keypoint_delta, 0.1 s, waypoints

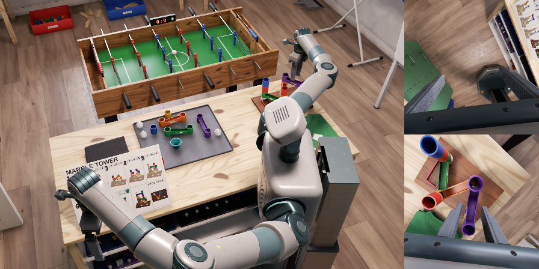R 485 1423 1820, -1 100 0, 64 0 76, 43. L -316 1109 653, 0 100 0, 3 0 100, 128. Base. Camera 1610, -1 72 70, 100 2 0

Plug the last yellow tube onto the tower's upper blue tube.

R460471492501500498501500498 L500500499500500501500501501 B500500500
